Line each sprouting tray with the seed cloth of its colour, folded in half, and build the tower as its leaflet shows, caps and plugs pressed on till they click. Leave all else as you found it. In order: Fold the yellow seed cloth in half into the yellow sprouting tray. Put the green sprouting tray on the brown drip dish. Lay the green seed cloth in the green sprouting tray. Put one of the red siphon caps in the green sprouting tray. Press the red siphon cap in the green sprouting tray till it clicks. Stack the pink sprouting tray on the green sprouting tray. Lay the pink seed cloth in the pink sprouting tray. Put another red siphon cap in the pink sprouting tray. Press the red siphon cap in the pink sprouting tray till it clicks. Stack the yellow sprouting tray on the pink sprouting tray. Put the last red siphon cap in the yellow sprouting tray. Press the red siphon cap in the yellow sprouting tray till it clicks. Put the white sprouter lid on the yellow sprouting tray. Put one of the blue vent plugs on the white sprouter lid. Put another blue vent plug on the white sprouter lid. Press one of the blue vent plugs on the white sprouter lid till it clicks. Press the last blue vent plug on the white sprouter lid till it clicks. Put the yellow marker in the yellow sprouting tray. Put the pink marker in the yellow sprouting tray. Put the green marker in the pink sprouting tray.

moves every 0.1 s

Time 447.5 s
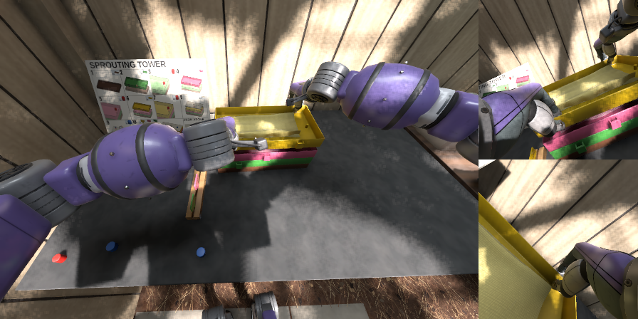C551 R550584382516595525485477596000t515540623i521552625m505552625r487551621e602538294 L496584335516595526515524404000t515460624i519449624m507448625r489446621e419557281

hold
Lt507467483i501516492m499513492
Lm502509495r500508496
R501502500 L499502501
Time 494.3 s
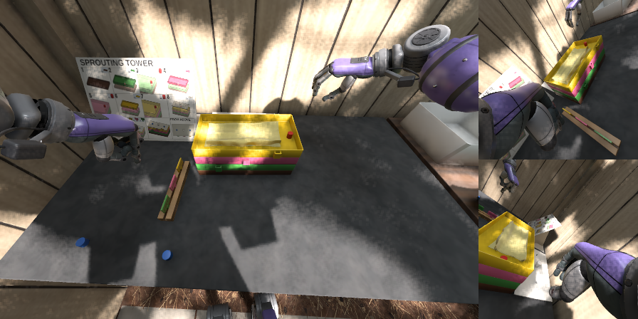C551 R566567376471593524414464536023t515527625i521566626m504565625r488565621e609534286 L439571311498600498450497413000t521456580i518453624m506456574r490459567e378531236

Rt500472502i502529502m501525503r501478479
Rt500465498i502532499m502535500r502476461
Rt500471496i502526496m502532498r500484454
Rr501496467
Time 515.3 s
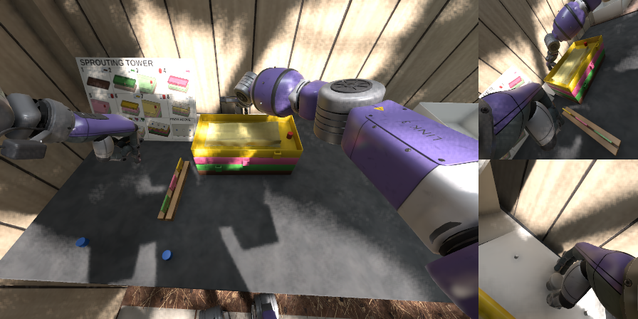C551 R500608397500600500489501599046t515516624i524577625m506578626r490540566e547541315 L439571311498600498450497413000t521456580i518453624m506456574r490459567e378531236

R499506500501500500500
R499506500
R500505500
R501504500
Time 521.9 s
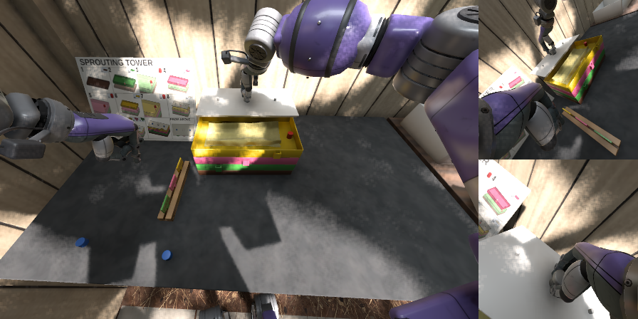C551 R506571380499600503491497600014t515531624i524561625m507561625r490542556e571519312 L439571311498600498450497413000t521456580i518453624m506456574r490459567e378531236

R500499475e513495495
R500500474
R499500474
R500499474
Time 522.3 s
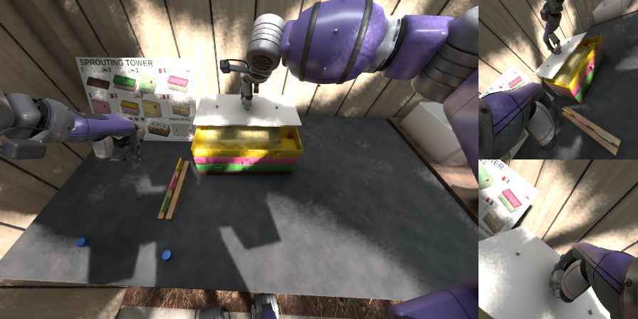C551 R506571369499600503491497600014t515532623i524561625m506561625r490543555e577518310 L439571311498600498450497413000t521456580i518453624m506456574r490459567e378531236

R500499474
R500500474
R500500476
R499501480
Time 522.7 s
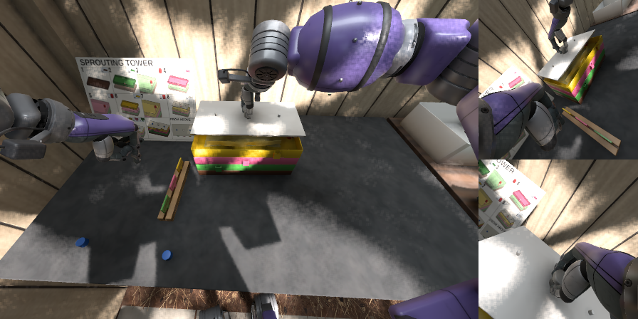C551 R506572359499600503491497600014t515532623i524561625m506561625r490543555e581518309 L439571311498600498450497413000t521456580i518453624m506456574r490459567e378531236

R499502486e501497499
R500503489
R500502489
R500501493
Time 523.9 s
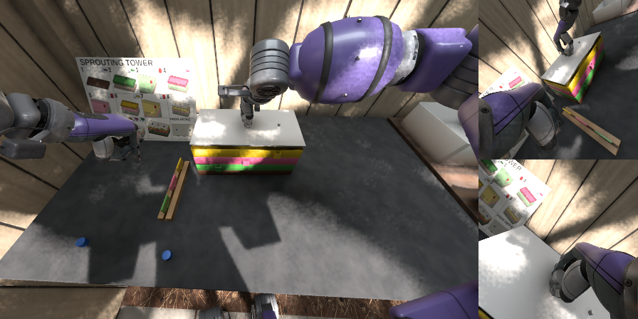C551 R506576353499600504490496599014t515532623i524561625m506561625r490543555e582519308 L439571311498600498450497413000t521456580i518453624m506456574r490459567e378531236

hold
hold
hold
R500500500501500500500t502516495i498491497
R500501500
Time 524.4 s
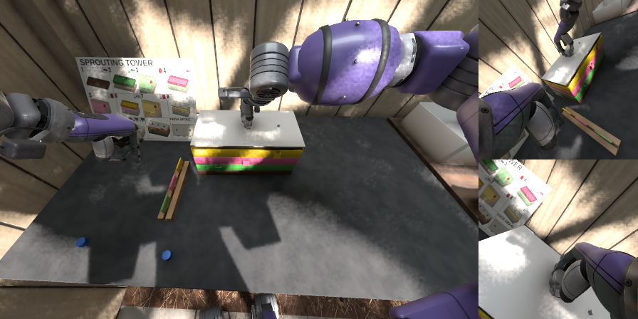C551 R506577353499600504490496599014t515532623i524561625m506561625r490543555e582520308 L439571311498600498450497413000t521456580i518453624m506456574r490459567e378531236

R500502499
R499501499
R500501500
R500502500
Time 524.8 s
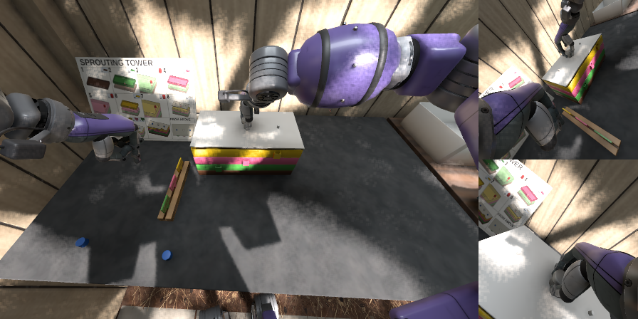C551 R506578353499600505490495599014t516532623i524561625m506561625r490543555e582520308 L439571311498600498450497413000t521456580i518453624m506456574r490459567e378531236

R500502500
R500501500
R500501500
R500502500
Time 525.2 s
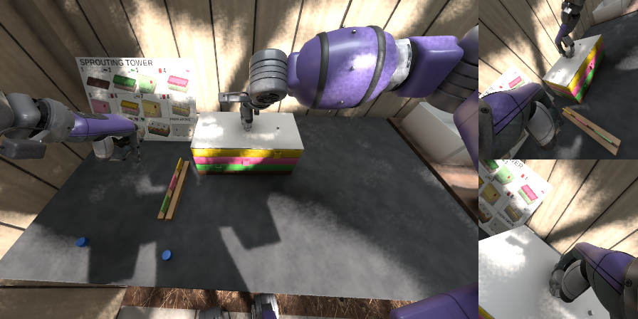C551 R506579353499600505490495599014t515532623i524561625m506561625r490543555e582521308 L439571311498600498450497413000t521456580i518453624m506456574r490459567e378531236

R500502500
R500501500
R500502500
R500503500
hold
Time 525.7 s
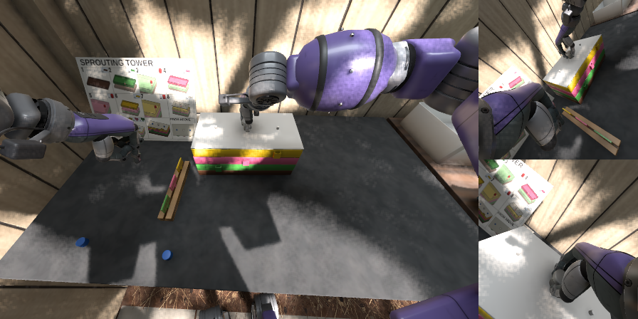C551 R506580353499600505490495599014t515532623i524561625m506561625r490543555e582522309 L439571311498600498450497413000t521456580i518453624m506456574r490459567e378531236

R500499500t501516495
hold
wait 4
R500501500
R500502500
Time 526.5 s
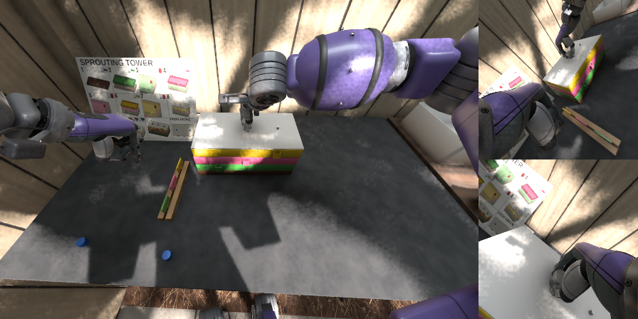C551 R506579353499600505490495599014t515532623i524561625m506561625r490543555e582521308 L439571311498600498450497413000t521456580i518453624m506456574r490459567e378531236

R500503500
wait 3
R501504500
hold
hold
R500501500t500512497i499493498m500493498
Rt500504499i499498499m500498499
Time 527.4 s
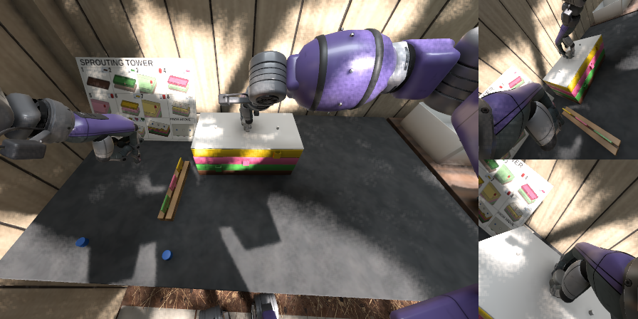C551 R506580353499600505490495599014t515532623i524561625m506561625r490543555e582522309 L439571311498600498450497413000t521456580i518453624m506456574r490459567e378531236

Rt500499500i500501500m500501500
Rt500499500
Rt500498500i500502500m500502500
Rt500498500i500502500m500502500
Rt500494500i500507500m500508500r500499502
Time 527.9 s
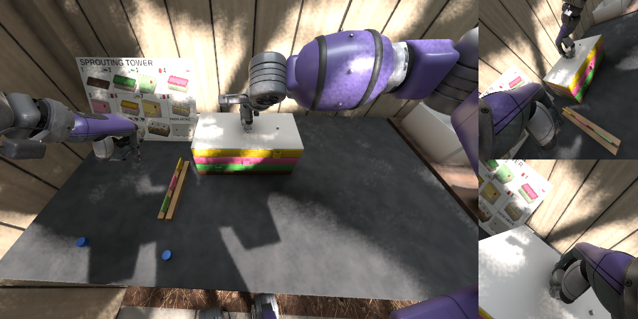C551 R506580353499600505490495599019t515529624i524563625m506563625r490543555e582522308 L439571311498600498450497413000t521456580i518453624m506456574r490459567e378531236

Rt500488500i500512500m500513500r500499505
Rt500484500i500512500m500512500r500499505
Rt500485500m500508500r500499505
Rt501489500i500504500r500499505
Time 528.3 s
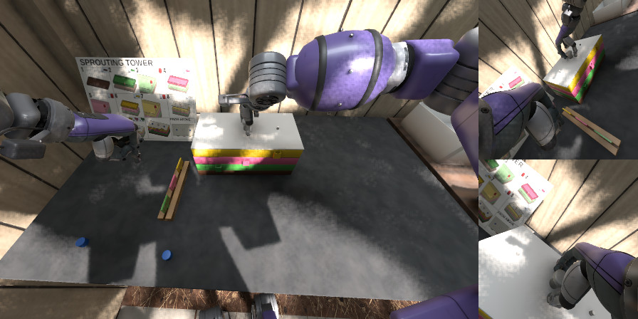C551 R506580353499600505490495599046t515515624i524576625m506576625r490542560e582522308 L439571311498600498450497413000t521456580i518453624m506456574r490459567e378531236

Rt501493500r500499505
Rt501497500r500499504
Rt500499500
Rt500502500
Rt500503501
Rt500504501
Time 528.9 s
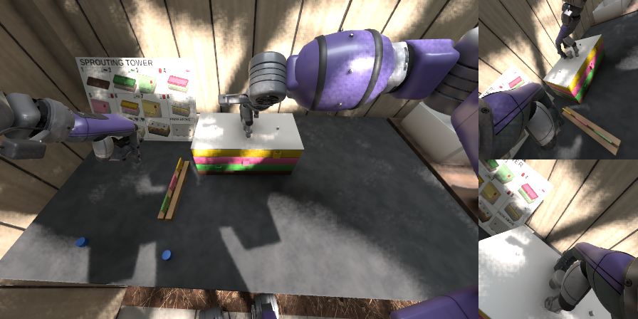C551 R506580353499600504490495599052t516510624i524577625m506577625r490541566e582522308 L439571311498600498450497413000t521456580i518453624m506456574r490459567e378531236

R500497500t499505501
R500494500501500500500
R500491500t499504500
R500491500
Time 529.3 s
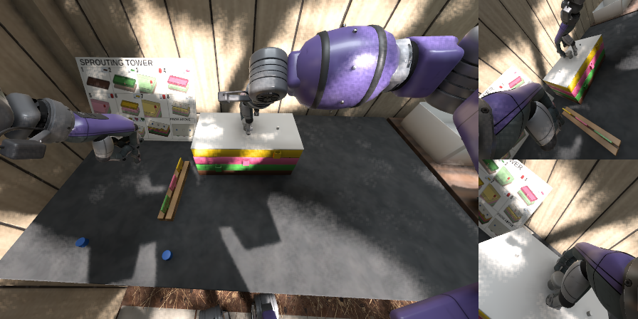C551 R506577353499600505490495599048t515514625i524577625m506577625r490541566e582521308 L439571311498600498450497413000t521456580i518453624m506456574r490459567e378531236

R500491500
R500491500500499500500
R500488499499496500500
R500485498498493499500
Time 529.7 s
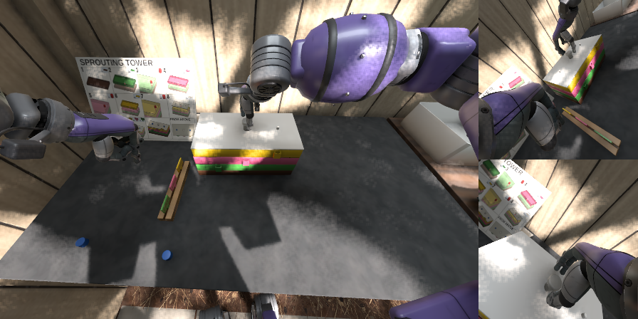C551 R506573353499600505487495599046t515516625i524577625m506577625r490541566e583519308 L439571311498600498450497413000t521456580i518453624m506456574r490459567e378531236

R500484498497492499500
R500485498496492499500
R500490499
hold
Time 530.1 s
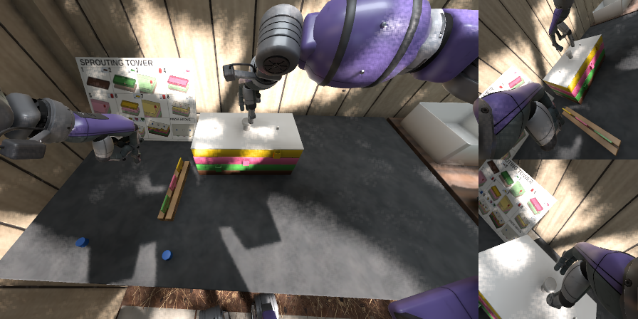C551 R506567352500600501478499597046t515516625i524577625m506577625r490541566e584516307 L439571311498600498450497413000t521456580i518453624m506456574r490459567e378531236

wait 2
Ri499502501m500499500
Rt500494501i498509502m499491497
Rt500484501i495518501m499475480
Rt501476499i494523498m499468460
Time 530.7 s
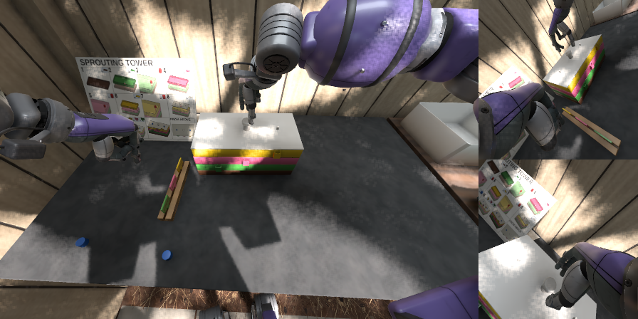C551 R506567352501600500477500597050t514513625i523583627m506572623r490541566e584516307 L439571311498600498450497413000t521456580i518453624m506456574r490459567e378531236

Rt501478498i494519497m500478460
Ri498511497m500491473
Ri497504499m501498487
Rm501499493
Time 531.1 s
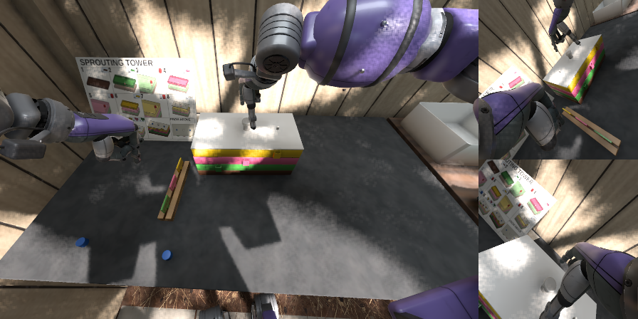C551 R506567352501600500477500597070t515489623i517605624m505544579r490541566e584516307 L439571311498600498450497413000t521456580i518453624m506456574r490459567e378531236

hold
Lt500500502i499496501
Lt500501516i498484504
Lt497517537i497463504
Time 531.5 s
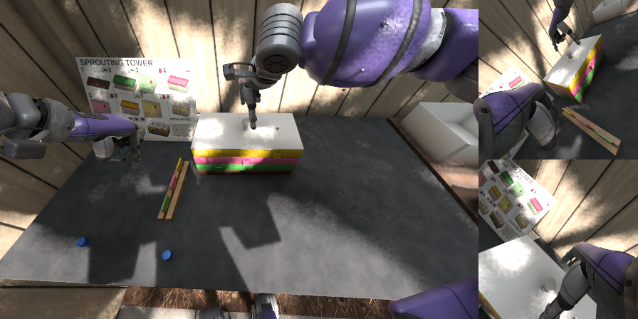C551 R506567352501600500477500597071t516488623i515605624m506543575r490541566e584516307 L439571311498600498450497413000t521456584i517450625m506456574r490459567e378531236

Lt495545542i498450500
Lt495551528i499455496
Lt497540508
Lt499520497
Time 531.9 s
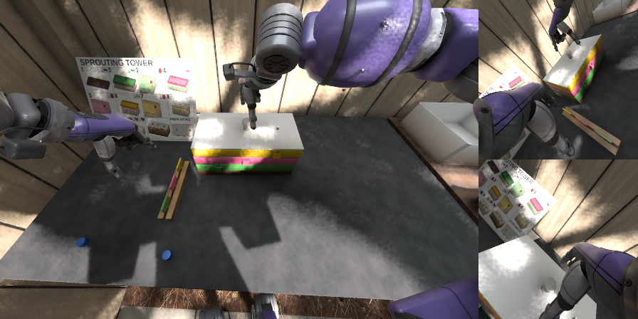C551 R506567352501600500477500597071t516488623i515605624m506543575r490541566e584516307 L439571311498600498450497413061t515504625i515399625m506456574r490459567e378531236

hold
Lt500504499
hold
hold
hold
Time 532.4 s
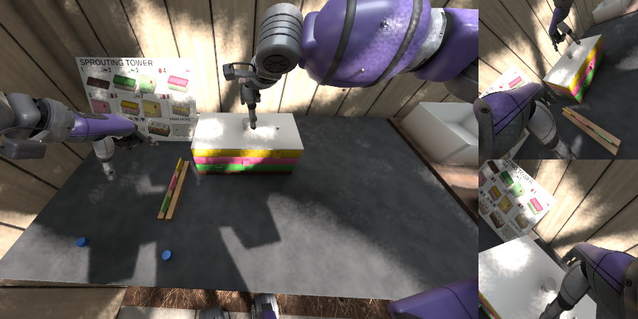C551 R506567352501600500477500597071t516488623i515605624m506543575r490541566e584516307 L439571311498600498450497413072t515512623i515395624m506456574r490459567e378531236

hold
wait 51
R494502487500498500500t499511502i500495502e499496500 L493504497500497500500t500491501i500505501
R489503474500497500500t499516502i500490502 L486507494500495500500t500485501i500510501
R487503468500497500500t500516501i500489501 L483509492501494499500t500485501i500512501
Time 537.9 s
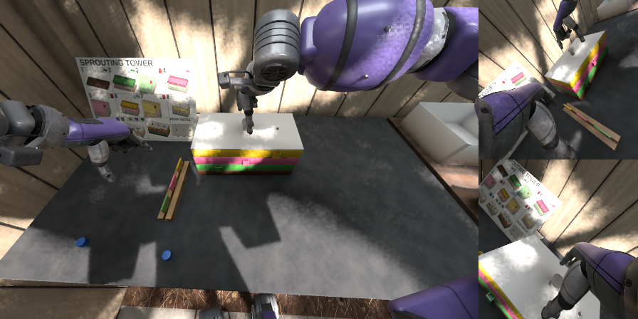C551 R503568345500600501475499597056t515499625i515598626m506543575r490541566e584516307 L435573310498600498454497411057t515501624i515403626m506456574r490459567e377531233

R487504469500497500500t500512500i500488500 L483509492501494499500t499487500i500509499
R487505470500497500500t500510500i500490500 L484509493501494499500t499487500i500510499
R487504471499498500500t500513500i500488500 L484508494500494500500t500486500i500512500
R487504470499497500500t500513500i500488500e489496505 L483508493500494500500t500487500i500513500
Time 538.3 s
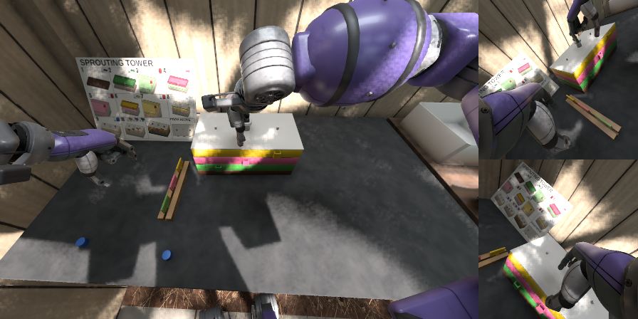C551 R498570333500600501471499596038t515511625i515586626m506543575r490541566e581516308 L429576307499600499462499408037t515488624i515415625m506456574r490459567e376531225

R487504470499497500500t500510500i500489500 L483508493501494499500t500491500i500513500
R487504469499497500500t500502500i500495500 L484509492501494499500t500498500i500504500r500500499
R487505470500497501500t500501500i500495500 L484509492500494500500t500502500i500501500
R484512470500497500500t500499500 L483511491500495500500t500499500i500503500
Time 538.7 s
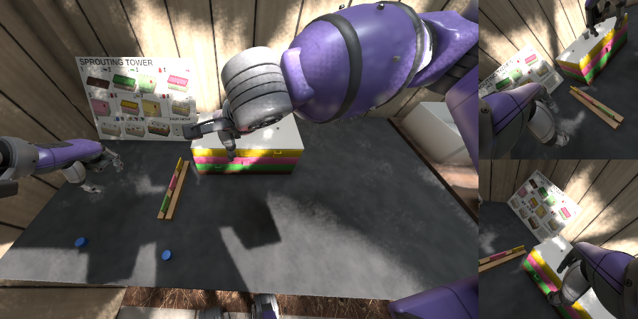C551 R491572318499600501466499594025t515519625i515575626m506543575r490541566e575515310 L421580303500600500471500404026t515482624i515424625m506456574r490459566e376529217

R481518471500496500500t501506499i501491499m500500498r500500499 L483513490500495500500t501495499i501507499
R480521471499495500500t500501500i500498500m500501500r500499500 L483514489500495500500t500499500i500501500
R481522470499495500500t501508499i501492499m500500499r500500499e470511508 L484514490500496500500t500497500i500503500
R481522471500495500500t499499500i499502500m500500501r500500501e468511507 L484513490500496500500t500491499i500508499m500500498r500500498
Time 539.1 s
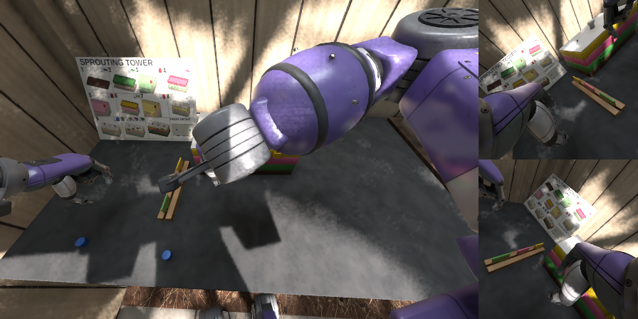C551 R483581305500600500460500592017t516524624i516569625m506543574r490540565e562520315 L414586299500600500477500403021t515478624i515428625m506456574r490459566e376528209

R481522472500495500500t500499500e466514505 L484514489500495500500t500498500i500502500m500500501r501500500
R481522471500495500500e466517504 L484514489500495500500t500502500i500498500m500500501r500500501
R480522470500495500500e464519502 L483514489500495500500i499495501
R480522471500495500500t500499500e463518499 L483513489500496500500
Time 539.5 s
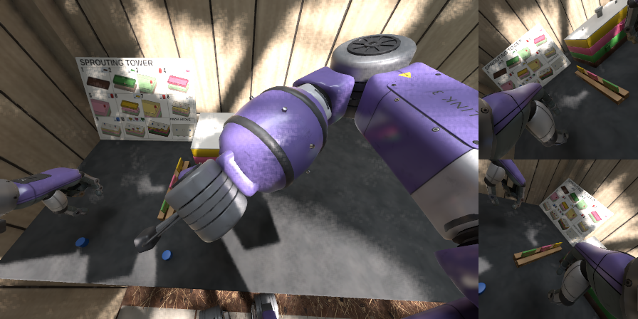C551 R474591293500600500453500588020t515522624i515572625m506543574r490540566e547527316 L406593294500600500485500401021t515478624i515428625m506456574r490459566e377526203

R481521472500495500500e465517497 L485513489500496500500
R481518475e467516496 L487513487500496500500
R481515478500498500500 L489513484500496500500
R481512479500498500500 L491513483500497500500
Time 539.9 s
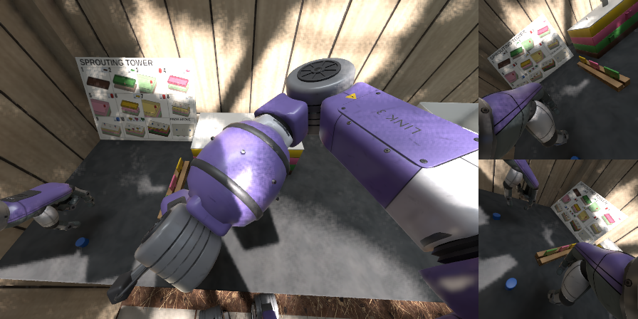C551 R467598283500600500449500586021t515522624i515572625m506543574r490540566e532534314 L402597289500600500490500400021t515478624i515428626m506456574r490459566e378524197

R481512480500498500500 L491513482500498500500
R481513480500498500500e478524490 L491512483500497500500
R481513480500498501500e483535487 L490513482500497500500
R481512480500498501500e486539485 L491513483500497500500
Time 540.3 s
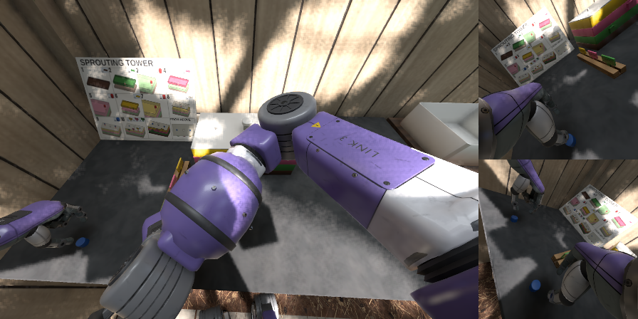C551 R459603274500600500447500585021t515522624i515572625m506543574r490540566e522545309 L397603281500600500494500400021t515478624i515428626m506456574r490459566e380521192

R483511481500498500500e488536484 L492512484
R489508488e492523488 L494507490500498500500
R496503496 L497502496
L500500500
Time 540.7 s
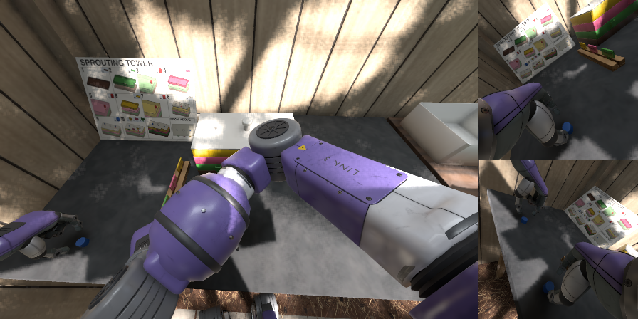C551 R454606269500600500445500584021t515521624i515572625m506543574r490540566e518555304 L395606277500600500497500400021t515478624i515428626m506456574r490459566e381520189

hold
R500501500 L500501500
R501505500 L500505500
R501510500e506512498 L500510500
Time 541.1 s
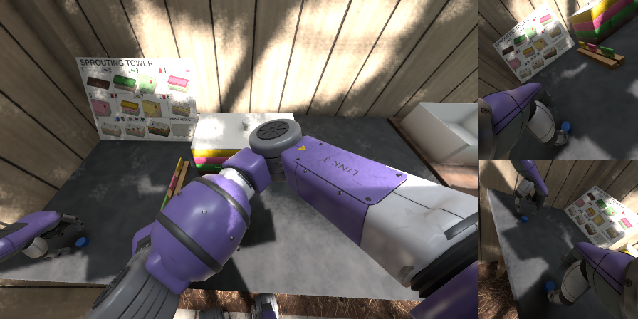C551 R454607269500600500445500584021t515521624i515572625m506543574r490540566e518555304 L395607276500600500497500400021t515478624i515428626m506456574r490459566e381520190

R501512500499500500500e508516496 L500512500
R500512500e507515496 L500512501500501501500
R500512500e506513496 L500512500
R501512500e506512496 L500512500
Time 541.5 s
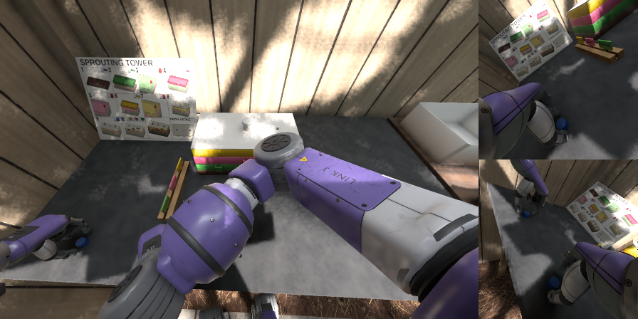C551 R454613269500600499445500584021t515521624i515572625m506543574r490540566e521562302 L395613276499600500496500400021t515478624i515428626m506456574r490459566e380523192

R501507500e504507498 L500507500
hold
hold
hold
Rt500505500i500495500 Lt500494500i500506500
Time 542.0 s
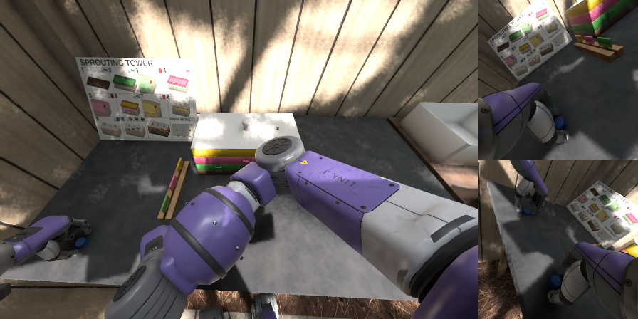C551 R454614269500600500445500584021t515521624i515572625m506543574r490540566e522564302 L395615276499600500496500400021t515478624i515428626m506456574r490459566e380523193

Rt500511500i501490500 Lt500489500i500511500
Rt500504500i500497500r500500499 Lt500495499i500505499m500500499r500500499
Ri500499500 Lt500500501i500502500m500501500r500501500
Rt500502500i500497500 Lt500501500i500501500
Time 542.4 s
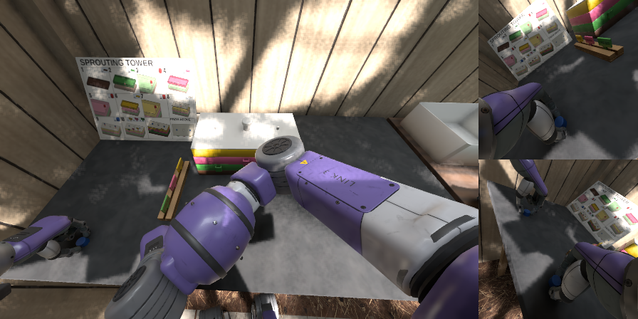C551 R454614269500600500445500584013t515527624i515567625m506543574r490540566e522563302 L395614276499600500496500400012t515473624i515435625m506457574r490460566e380523193

Rt500504499i500495499 Lt501495499i501507499r500500499
Rt501511497i501489497m500500497r500500498 Lt501487496i502514496m500500497r500500497
Rt500499500i499500500m499500500r500500501 Lt500499500i500501500m500499500r500499500
Rt500504499i500496499m500500499r501500500 Lt500495499i500505499m500499500
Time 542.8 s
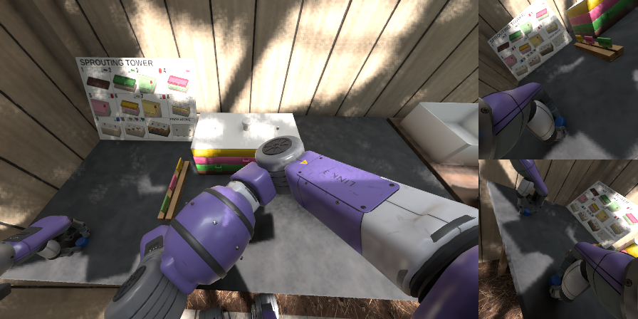C551 R454614269500600500445500584009t515530624i515563625m506543573r490540565e522563302 L395614276499600500496500400009t515471624i515437625m506457573r490460565e380523193

Rt501510498i502490498m500500498r500500498 Lt501489498i501511497m500500498r500499498
Rt501515496i502486496m500500497 Lt502484495i503517494
Rm500500497r500500497 Lt502484495m500500497
Rt501515496i502485495m500500497r500500497 Lt502483495i503516494m500500497r500500497
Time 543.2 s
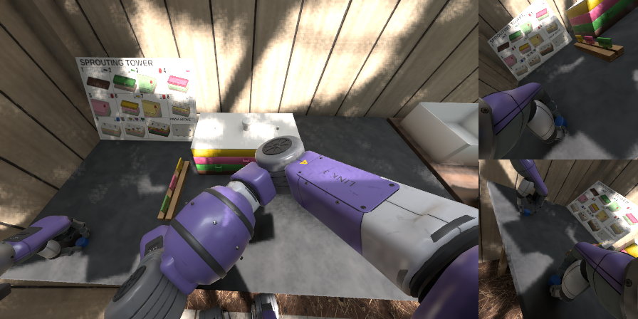C551 R454614269500600500445500584006t515531624i515562625m506543570r490540562e522563302 L395614276499600500496500400007t515470624i516439625m506456570r490459562e380523193

Rm500500497 Lm500500497
Rm500500497r500500497 Lm500500497r500500497
Rt501515495m500500497r500501497 Lm500500497r500499497
Rm500500497
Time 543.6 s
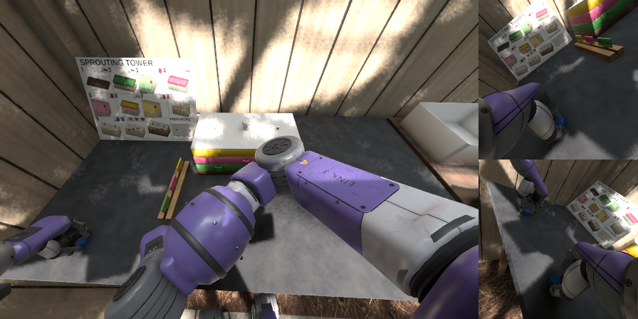C551 R454614269500600500445500584006t515532624i515562625m506544567r490541559e522563302 L395614276499600500496500400007t515469624i516439625m506456567r490458559e380523193

Rm500500497r500501498 Lm500500497r500499497
hold
Ri503484494m500501498r500501498
Lt503483495m500499498r500499499
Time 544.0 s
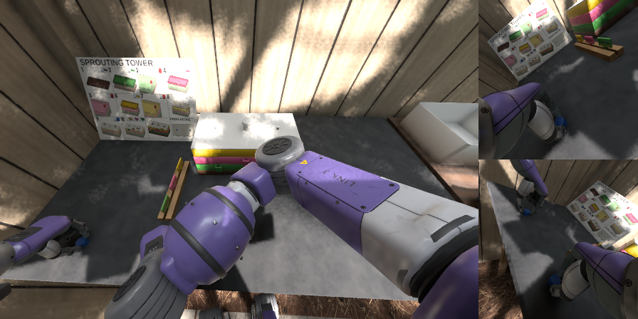C551 R454614269500600500445500584006t515532624i516561625m507544564r490542557e522563302 L395614276499600500496500400007t515469624i516439625m506456564r490458556e380523193

hold
hold
R500494500e501502499 L500494500
R500488500e501503499 L500488500
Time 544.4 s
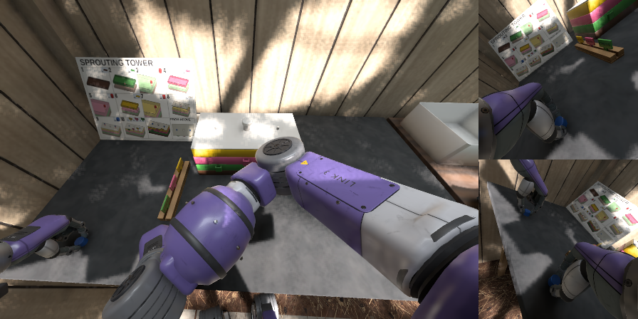C551 R454613269500600499445500584006t515531624i516561625m507545563r490542556e522564302 L395613277499600500496500400007t515469624i516439625m506455563r490457556e380523192

R500486500e500503499 L500486500499499499500
R502486501e501501500 L501486502
R510484510501501500500e509491508 L507484511500501500500
R520482519501502500500e520485515 L514483520500502500500
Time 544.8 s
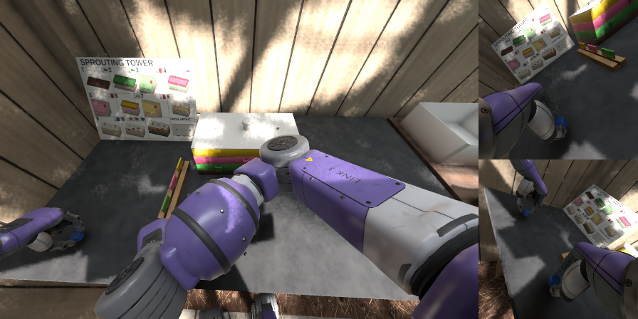C551 R456607271500600500446500584006t515531624i516561625m507545563r490542556e524563303 L396607278500600500496500400007t515469624i516439625m506455563r490457556e381521191

R526481523500502500500e528485517 L518482525500503500500
R526481524500502500500e531486515 L518482526
R525482523500503500500t502516495i502485495r500501500e532486512 L517482525500502500500
R525482522e532486510 L517483525500502500500
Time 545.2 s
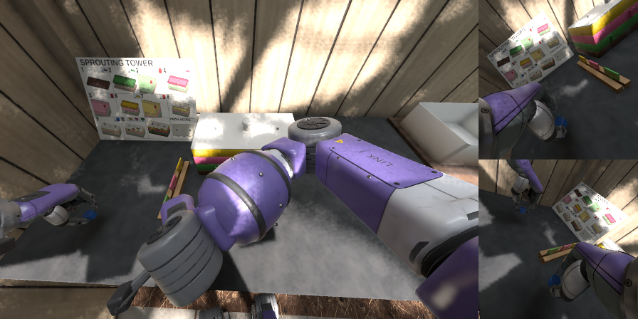C551 R467599281499600500449500586006t515531624i516561625m507545563r490543556e537557309 L404599289500600499493499400007t515469624i516439625m506455563r490457556e378525199

R525482522500502499500e533485510 L517483525500503500500t504483495i502515495
R525482523500503499500 L517483525
R525481523500503500500 L517482525501502500500
R526481523500502500500 L519482526501503500500
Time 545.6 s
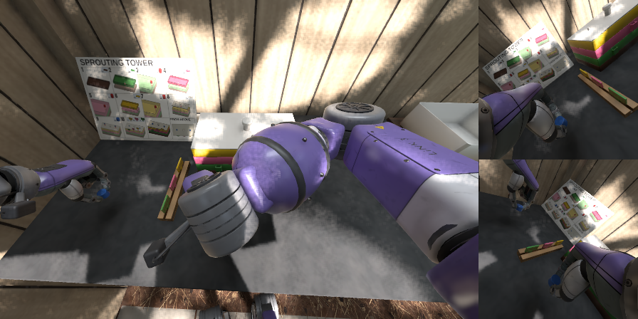C551 R480589292500600500452500588006t515532624i516561625m507545563r490543556e552550312 L412590302500600500489500401007t516469624i516438625m506455563r490457556e376529210

R525483524500503500500 L522483525500503500500
R525485526500504499500e538483499 L527484526500503500500
R525485526500505499500e536482497 L530485526500503500500
R525484527500505500500 L531484527500503500500e505503542
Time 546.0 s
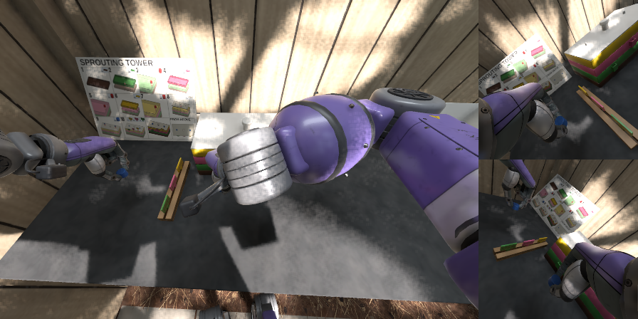C551 R491582303500600500458500591006t515532624i516561625m507545563r490543556e568543312 L424584313500600499484499401007t516469624i516438625m506455563r490457556e376533225

R525484527500505500500 L531484526500503500500
R525485527500505500500 L531484526501503500500
R525485526500504500500 L530484526501503500500
R525484526500504500500 L531484526500503500500
